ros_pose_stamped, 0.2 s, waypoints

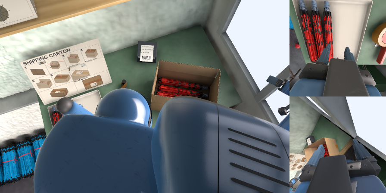R 594 -209 447, 53 34 -77, 12 -94 -33, 94. L 126 577 143, 9 5 -99, 65 -76 2, 47. Base. Camera -58 82 1416, 32 17 -93, 47 -88 0
right_pose: {position: {x: 0.5938, y: -0.2091, z: 0.4466}, orientation: {x: -0.942, y: -0.011, z: -0.285, w: 0.177}}
right_gripper: {position: 0.0939}
left_pose: {position: {x: 0.1262, y: 0.5767, z: 0.1434}, orientation: {x: -0.937, y: -0.346, z: -0.053, w: 0.008}}
left_gripper: {position: 0.0469}
base: {forward: 0.0000, left: 0.0000, turn_left: 0.000}

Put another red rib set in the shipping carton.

left_pose: {position: {x: 0.0966, y: 0.6022, z: 0.1281}, orientation: {x: -0.914, y: -0.402, z: -0.055, w: 0.025}}
base: {forward: 0.0001, left: 0.0000, turn_left: 0.000}
